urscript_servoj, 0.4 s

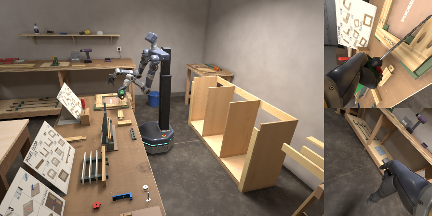R joints 54 36 -67 87 -4 -84 72, 540 -365 40, 10 -2 -100, 53 -84 7, 72, tips 15 -12 123, 15 105 124, 6 43 74, -10 40 66, -21 39 60. L joints -15 20 37 112 -17 -86 -50, 459 381 124, -5 54 -84, -99 10 13, 0, tips 17 -37 119, 20 -50 122, 5 -43 120, -12 -46 120, -29 -55 109. Torso joints 570. Base. Camera 602 2332 924, -26 -87 -42, -96 27 3
servoj([0.9422, 0.6368, -1.1670, 1.5183, -0.0723, -1.4729, 1.2653]) # right
rq_move(65) # right
set_thumb([0.015, -0.012, 0.123]) # right
set_index([0.015, 0.105, 0.124]) # right
set_middle([0.006, 0.043, 0.074]) # right
set_ring([-0.010, 0.040, 0.066]) # right
set_little([-0.021, 0.039, 0.060]) # right
servoj([-0.2536, 0.3575, 0.6500, 1.9525, -0.3038, -1.4977, -0.8667]) # left
rq_move(255) # left
set_thumb([0.017, -0.037, 0.119]) # left
set_index([0.020, -0.050, 0.122]) # left
set_middle([0.005, -0.043, 0.120]) # left
set_ring([-0.012, -0.046, 0.120]) # left
set_little([-0.029, -0.055, 0.109]) # left
set_torso([0.570])
set_base([0.000, 0.000, 0.0000])

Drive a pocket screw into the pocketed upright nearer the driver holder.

servoj([0.9433, 0.6355, -1.1679, 1.5176, -0.0733, -1.4712, 1.2656]) # right
rq_move(64) # right
set_thumb([0.015, -0.013, 0.123]) # right
set_index([0.015, 0.105, 0.123]) # right
set_little([-0.020, 0.038, 0.059]) # right
servoj([-0.0379, 0.4492, 0.6414, 1.9045, -0.2519, -1.3605, -1.1945]) # left
set_thumb([0.019, -0.061, 0.109]) # left
set_index([0.020, -0.033, 0.114]) # left
set_middle([0.005, -0.043, 0.119]) # left
set_ring([-0.012, -0.045, 0.120]) # left
set_little([-0.028, -0.052, 0.108]) # left
set_base([0.000, 0.000, -0.0003])
